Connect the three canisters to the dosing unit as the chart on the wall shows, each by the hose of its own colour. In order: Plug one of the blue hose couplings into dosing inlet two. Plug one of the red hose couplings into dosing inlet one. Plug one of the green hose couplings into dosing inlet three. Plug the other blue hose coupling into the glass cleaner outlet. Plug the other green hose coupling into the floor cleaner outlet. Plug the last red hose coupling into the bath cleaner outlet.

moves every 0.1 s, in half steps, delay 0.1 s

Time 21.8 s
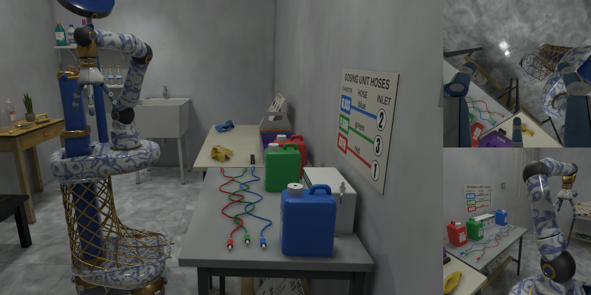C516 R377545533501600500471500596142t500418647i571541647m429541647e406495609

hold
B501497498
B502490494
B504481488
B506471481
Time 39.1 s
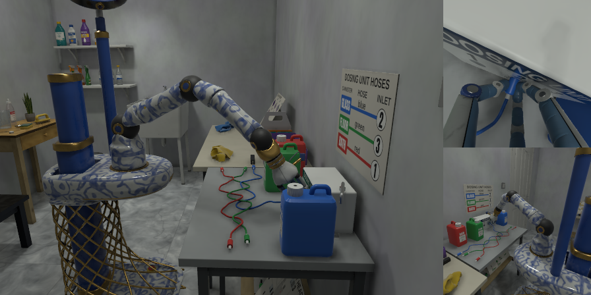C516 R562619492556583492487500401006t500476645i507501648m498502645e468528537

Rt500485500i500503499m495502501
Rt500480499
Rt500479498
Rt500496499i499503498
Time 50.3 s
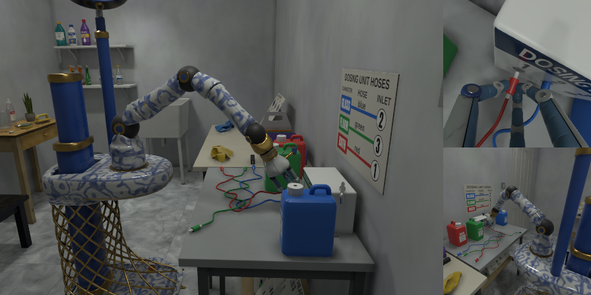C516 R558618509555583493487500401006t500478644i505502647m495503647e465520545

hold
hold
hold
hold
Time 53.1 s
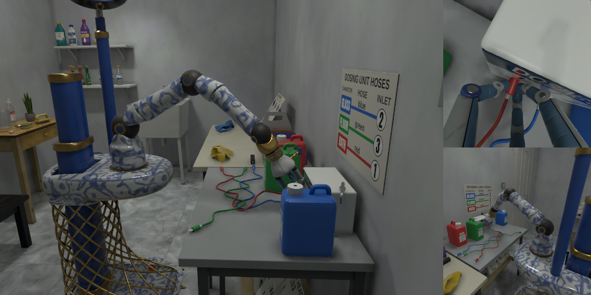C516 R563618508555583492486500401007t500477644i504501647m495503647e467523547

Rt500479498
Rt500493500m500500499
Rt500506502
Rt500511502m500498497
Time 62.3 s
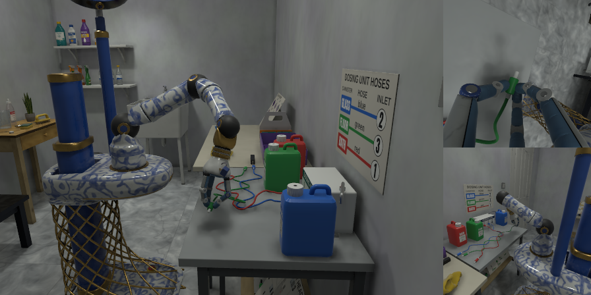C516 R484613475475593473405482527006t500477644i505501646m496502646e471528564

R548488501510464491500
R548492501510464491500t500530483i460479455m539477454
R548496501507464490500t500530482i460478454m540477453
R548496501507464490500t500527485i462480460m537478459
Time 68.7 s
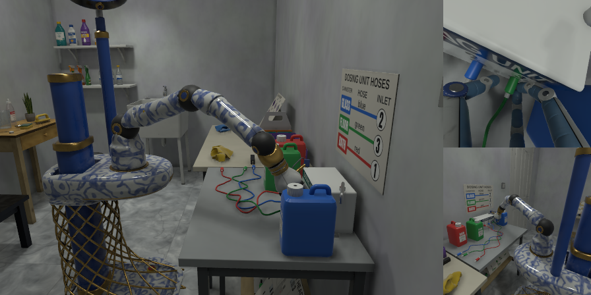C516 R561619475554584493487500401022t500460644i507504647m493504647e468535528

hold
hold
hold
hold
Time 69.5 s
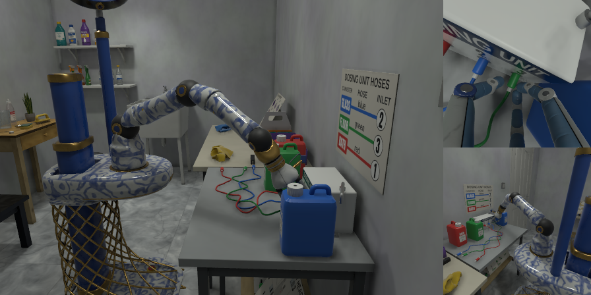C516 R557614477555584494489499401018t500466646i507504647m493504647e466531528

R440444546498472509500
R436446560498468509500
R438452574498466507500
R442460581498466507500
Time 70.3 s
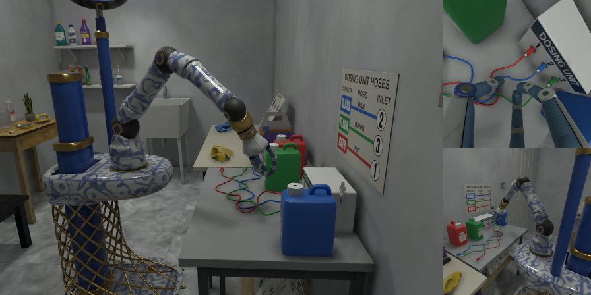C516 R533597507546588512534495406018t500466646i508504647m493504647e447502539

R469496602501466504500
R474500605501464502500
R480506605501464502500
R485510606501466502500e496492528
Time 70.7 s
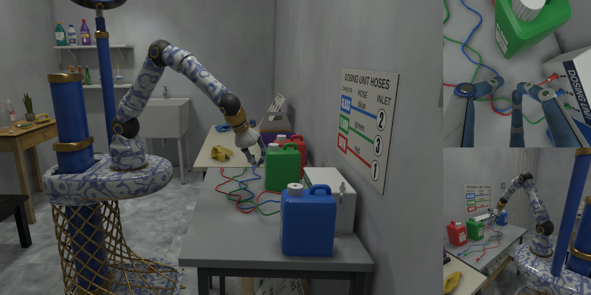C516 R527596530541588523557495418018t500466646i508504647m493504647e441496545

R489514607502466499500e501496527
R491518607502466499500
R496522603503466497500
R501524604503466497500
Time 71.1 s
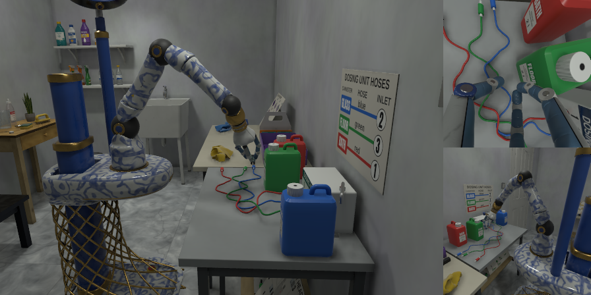C516 R525600556534588534578495437018t500466646i508504647m493504647e441495551

R504528603503466497500
R509530604503466495500
R510534601505468495500
R512538601507468494500
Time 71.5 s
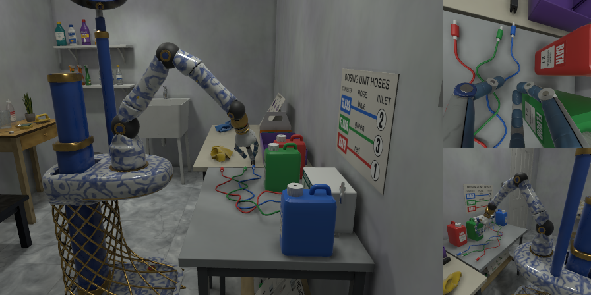C516 R526605576527586542589493456018t500466646i508504647m493504647e445498553

R517540597506468492500
R520542592505468490500
R519542582506472492500
R520540569504476493500
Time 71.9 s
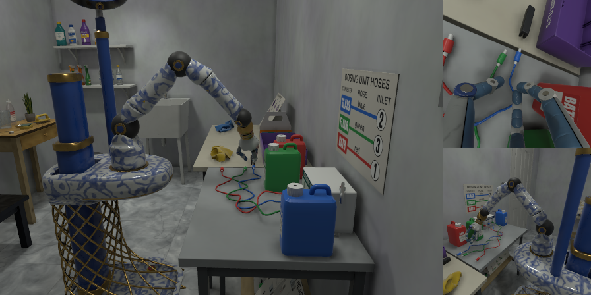C516 R530615599520583552597489480018t500466646i508504647m493504647e458509556

R516532548505482495500
R511524530503488495500
R504512513
R502504506
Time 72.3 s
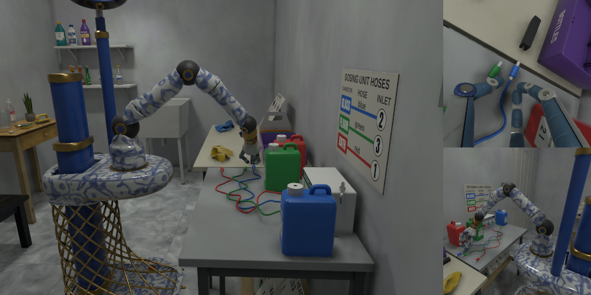C516 R532621606517582555599487489018t500466646i508504647m493504647e462514558

R500500500
R499500498502500499500
hold
hold
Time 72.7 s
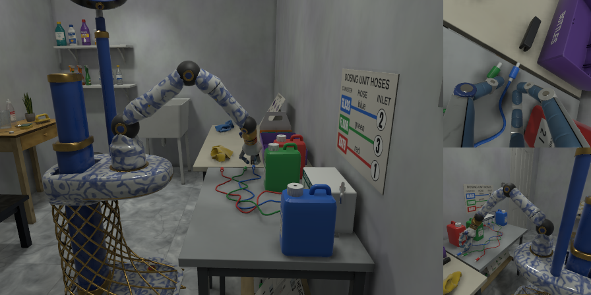C516 R532621606518581556598486489018t500466646i508504647m493504647e463515557

R505508509
R509516518
R511524524
R509530524500502500500
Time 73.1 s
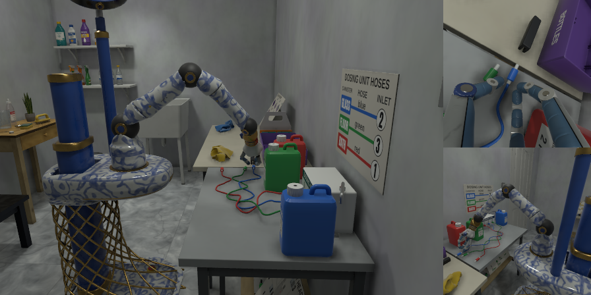C516 R533623609517581556598486489018t500466646i508504647m493504647e464517558

R507530523
R505526519
R504520513
R503514510
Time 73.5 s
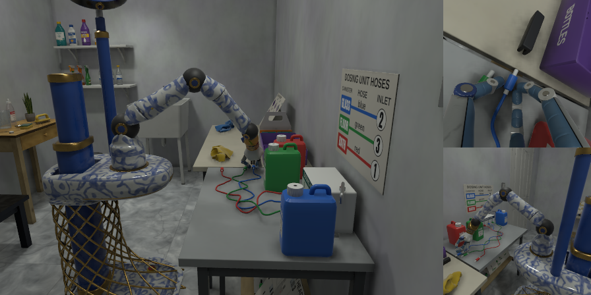C516 R535629614517581556598487489018t500466646i508504647m493504647e468522561

R502506506
Rt500499501
Rt500498502
hold
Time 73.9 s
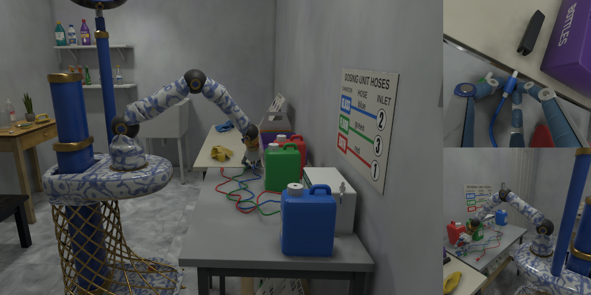C516 R535630614517581556598487489017t500468646i508504647m493504647e468523561

Rt500501501i497499500m503498500
Rt500505500i496498500m504498500
hold
Rt500505500
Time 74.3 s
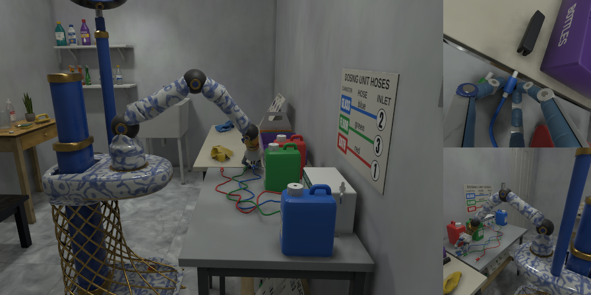C516 R535630614517581556598487489014t500470647i507503648m493503648e468523561

Rt500505500
hold
Rt500514494i479489485m521489485
Rt500527486i464480466m536480466
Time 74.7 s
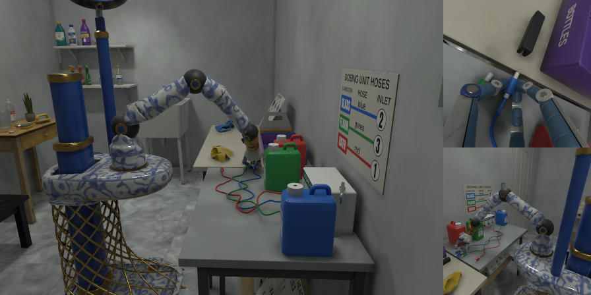C516 R535630615517581556598487489010t500474646i506502648m494503648e468523561

Rt500537476i456476446m543475446
Rt500535477i457477447
Rm542476447
hold
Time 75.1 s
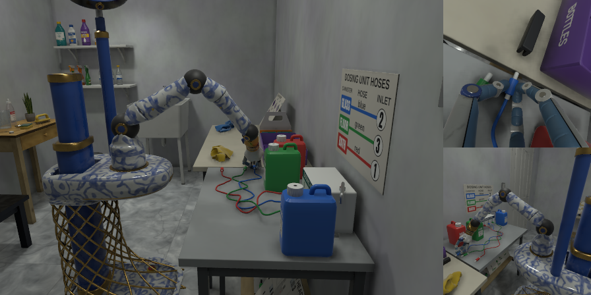C516 R535630615518581556598486488006t500477644i505501647m496503647e468523561

Rt500533479
hold
R499490496
R496476495498500499500
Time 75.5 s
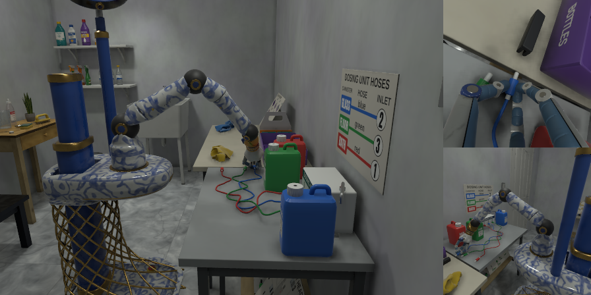C516 R535630615518581556598486488006t500478644i505502647m496503647e468523561

R490458486494502500500t500531481i458477451m541476451
R483446476489504499500t500526486i462479461m537478461
R471440458485506500500t500525487i463480463m536479463
R465438441482508501500t500528484i460478457m539477457
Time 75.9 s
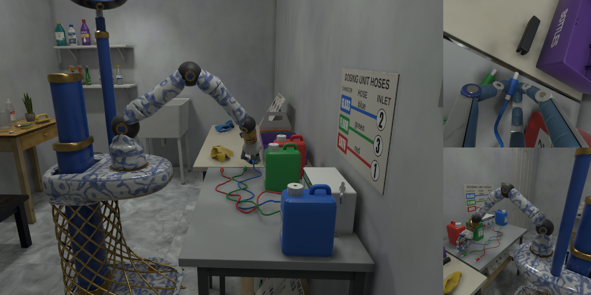C516 R532621610520584551598485487006t500478644i505502647m496503647e463516562

R463438427477508500500t500532481i458477450m541476450
R462440417475508501500t500533479i457477447m542475447
R463444409476508503500
R467448405476508503500
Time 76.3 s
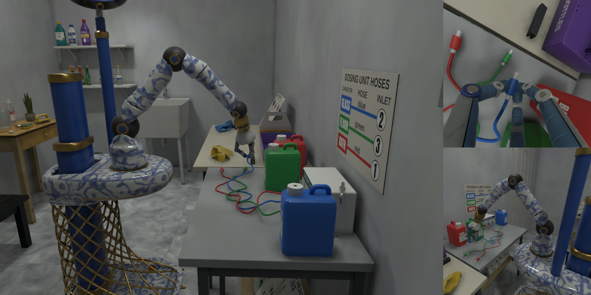C516 R524609594523591536597482484006t500478644i505501647m496503647e450501564

R472454402474508503500
R477456398474508503500
R481458397474508503500
R485460396473506506500
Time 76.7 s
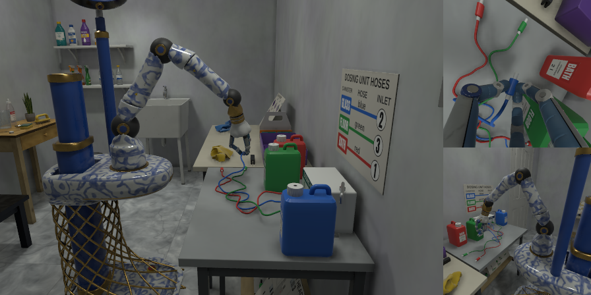C516 R519599572523595518596480481006t500478644i505502647m496503647e438493564

R491462395473506506500
R496464393473506506500
R499464394471504506500
R503466393471502506500
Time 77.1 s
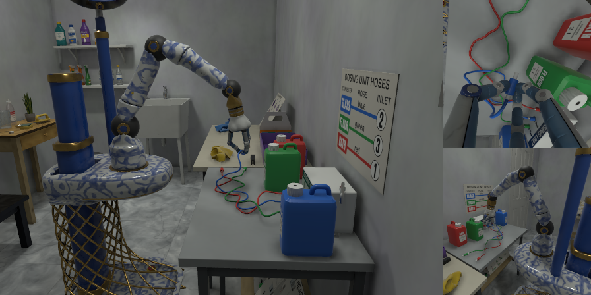C516 R517591550520598499596480482006t500478644i505502647m496503647e433491563

R507468392471502506500e514506504
R511470393471502506500
R516470396471500506500
R517470393471500506500
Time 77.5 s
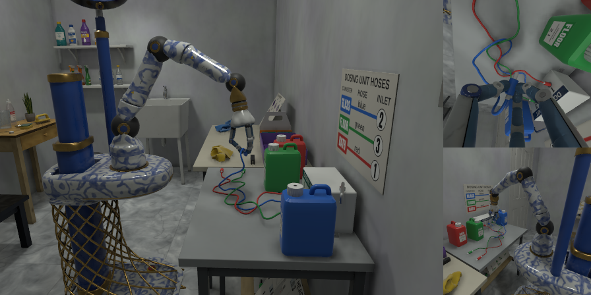C516 R518584527516597480597481485006t500478644i505502647m496503647e436492562

R521472392470498504500
R526474395468498505500
R531476396469498507500
R532476395469496507500
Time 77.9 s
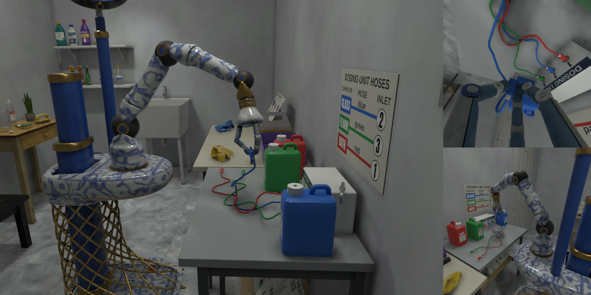C516 R523578503512591460598482490006t500478644i505502647m496503647e443496560

R535478396468496505500
R537480398468496505500
R542482399468494505500
R546484399466494505500
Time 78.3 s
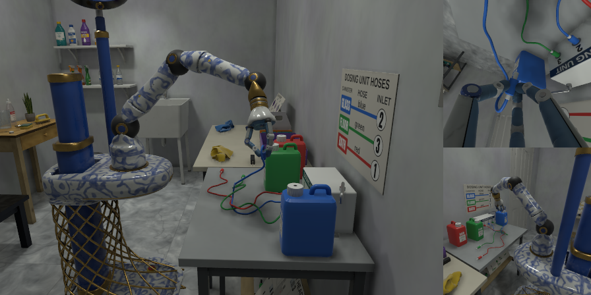C516 R532573478509580440599486497006t500478644i505502647m496503647e456507555

R549486401466494505500
R550492405466494505500
R548500413470494502500
R543506425473494501500
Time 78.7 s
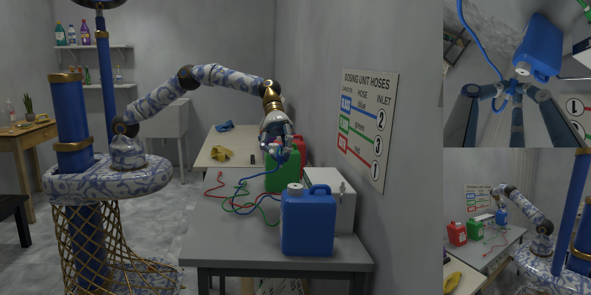C516 R541571459508567426600490502006t500478644i505502647m496503647e465518549

R532510445478494502500
R521514463484496502500
R509510481
R505504495496498499500t500528484i460478456m539477456
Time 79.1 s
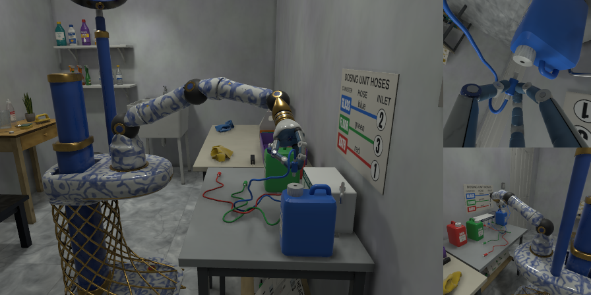C516 R546573448509557418600493506006t500478644i505502647m496503647e471531542

Rt500525487i463480463m536479463
Rt500523489i465481466m534479466
hold
hold
